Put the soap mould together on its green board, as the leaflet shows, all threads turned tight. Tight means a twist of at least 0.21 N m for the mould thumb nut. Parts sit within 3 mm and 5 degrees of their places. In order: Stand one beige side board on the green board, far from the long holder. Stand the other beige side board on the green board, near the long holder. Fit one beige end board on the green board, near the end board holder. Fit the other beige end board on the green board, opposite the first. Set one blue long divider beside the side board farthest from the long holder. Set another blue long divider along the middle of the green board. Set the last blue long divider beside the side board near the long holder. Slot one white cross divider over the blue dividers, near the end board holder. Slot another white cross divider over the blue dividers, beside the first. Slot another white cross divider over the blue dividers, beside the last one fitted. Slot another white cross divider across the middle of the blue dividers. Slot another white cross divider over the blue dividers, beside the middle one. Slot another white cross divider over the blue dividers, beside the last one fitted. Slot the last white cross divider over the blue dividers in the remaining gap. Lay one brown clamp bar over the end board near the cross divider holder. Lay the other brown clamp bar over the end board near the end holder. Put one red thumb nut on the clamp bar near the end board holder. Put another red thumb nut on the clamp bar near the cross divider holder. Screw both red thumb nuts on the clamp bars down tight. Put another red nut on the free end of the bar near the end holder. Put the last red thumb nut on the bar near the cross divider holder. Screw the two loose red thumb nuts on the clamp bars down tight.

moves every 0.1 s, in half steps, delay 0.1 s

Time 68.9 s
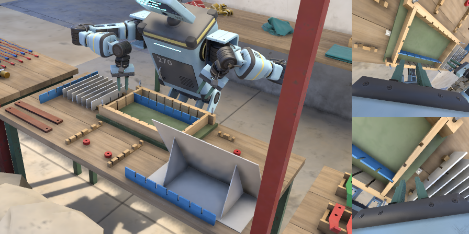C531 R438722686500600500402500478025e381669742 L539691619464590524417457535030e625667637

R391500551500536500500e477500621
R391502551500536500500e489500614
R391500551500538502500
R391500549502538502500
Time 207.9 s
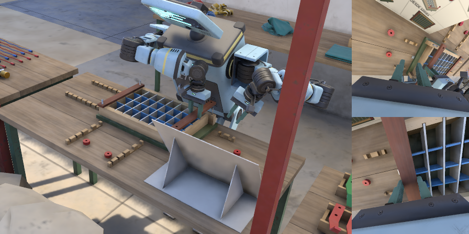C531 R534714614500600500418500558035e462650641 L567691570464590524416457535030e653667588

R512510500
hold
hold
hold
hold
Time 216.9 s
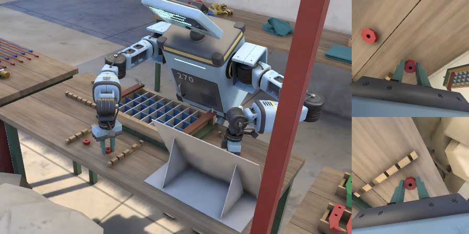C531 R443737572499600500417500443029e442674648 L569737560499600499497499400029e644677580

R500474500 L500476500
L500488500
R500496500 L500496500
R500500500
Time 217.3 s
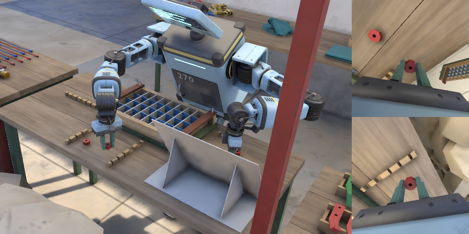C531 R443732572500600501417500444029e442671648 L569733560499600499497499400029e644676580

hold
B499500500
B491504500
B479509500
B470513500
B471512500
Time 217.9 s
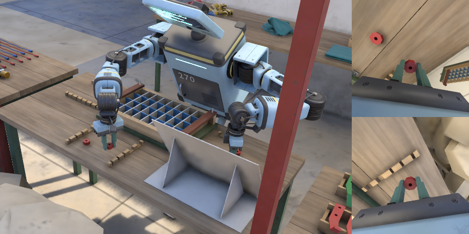C531 R446733574500600501417501444029e446671651 L572733562500600500497500400029e647676583

B483507500
hold
hold
hold
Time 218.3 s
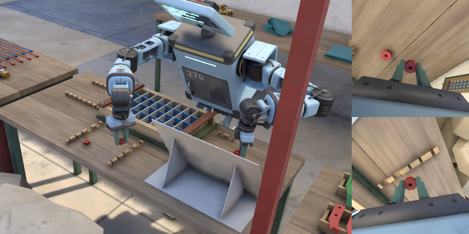C531 R455732580499600500417499444029e453671656 L581732568499600499497499400029e655676588

hold
hold
hold
hold
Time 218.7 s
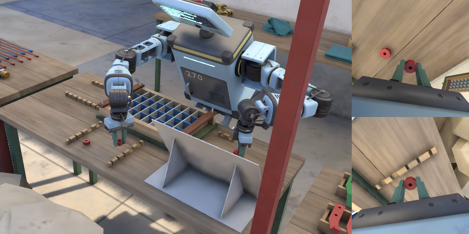C531 R454732579499600500417500444029e453671655 L580733567499600499497499400029e655676587

hold
hold
R496484512 L490484504
R491472524 L476472507
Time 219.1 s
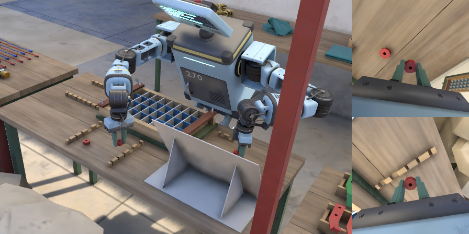C531 R454732579500600500417500444029e453671655 L580733567499600499497499400029e655676587

R483468538500498500500 L462470511
R481476548500492500500 L454474513500496498500
R483482542500472498500 L456480513500476498500
R485488534502452498500 L458486511500454500500
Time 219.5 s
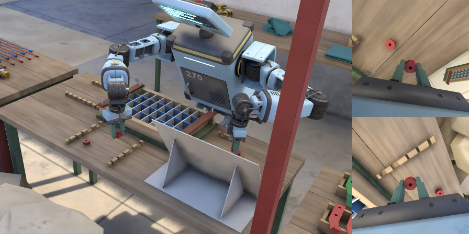C531 R451727587499600500419499441029e443667663 L572727569500600499498499400029e648676583

R485490536502438500500 L450486513500442500500
R481488546500434500500 L438484517500436500500
R475486561500434500500 L423480524500436500500e425502468
R470486571500432500500 L409478528500436500500e407496466
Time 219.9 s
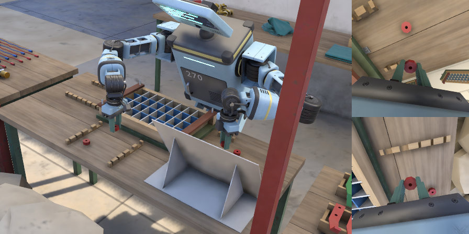C531 R446723597499600500457500410029e433666675 L559723573500600500544500410029e633678575

R468484577500432500500 L403478528500434500500
R468484579502432498500 L405478528500434500500
R468482579502432498500 L413480526500434500500
R468484579500432500500e468492579 L423484524500434502500
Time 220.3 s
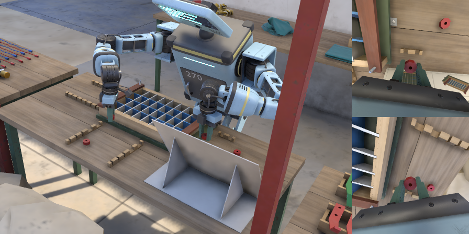C531 R440720612500600500501500400029e425665687 L540718578500600500578500437029e616677570

R468484579500432500500e474490577 L440488519498438502500
R470484577502432500500e480492572 L456492513498446500500
R474486567502432500500 L468494509500460500500e466484501
R477490555502434500500 L472496507500474502500e480474498
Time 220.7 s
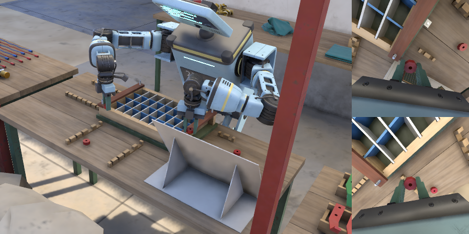C531 R432716631500600500557500418029e418663708 L525716583500600500598500482029e599675570

R481492540500438500500 L470496509500488502500e474480501
R487494532500446500500 L464498511
R489494526500458500500 L466502509
R489498526502472500500 L476508507
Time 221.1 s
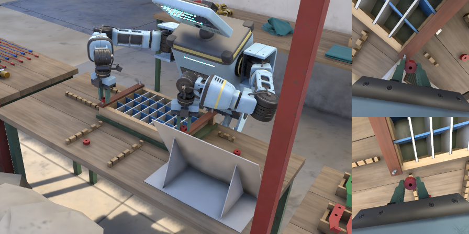C531 R429715639500600500584500446029e417663715 L519715585499600500600501491029e594673570

R489498530500486500500 L488506504
R487498534500496500500
R487504532
R489508526
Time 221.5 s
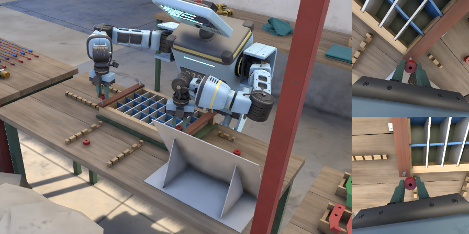C531 R426714646500600500591500458029e416664722 L516716586499600500600501490029e591673570

R494506514
R498502504
hold
hold
hold
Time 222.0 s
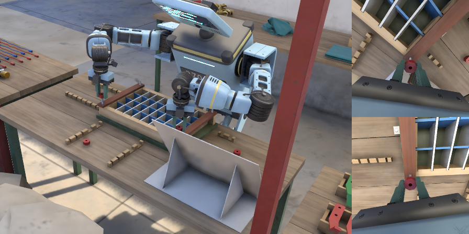C531 R425715650500600500591500458029e416665726 L516716586499600500600501490029e591673570

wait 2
R500502500 L500502500
R500506502 L500506502500498498500
R500510502 L500510502
R500512500 L500510502
R500512500 L500510500
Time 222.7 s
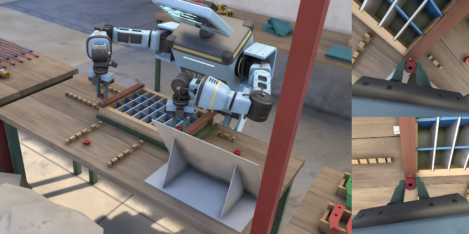C531 R425717650500600500591500458029e416665726 L516717586500600500600500491029e591674570

R502510500 L500512500
R500510500 L500512500
R500510500 L500510500
R500512500 L500510500
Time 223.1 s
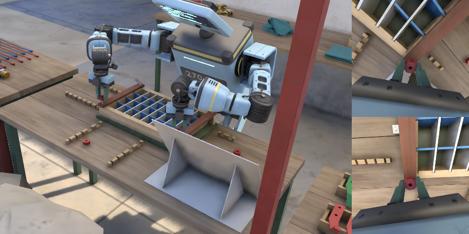C531 R425719650500600500591500458029e416666726 L516720586500600500600500491029e591675570

R500512500 L500512500
R500510500 L500512500
R500510500 L500510500
R500510500 L500510500
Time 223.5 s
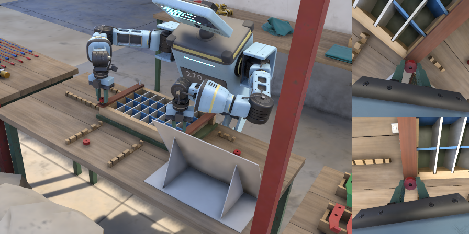C531 R425722650500600500591500458029e416667726 L516722586500600500600500491029e591677570

hold
R500500500 L500500500
hold
hold
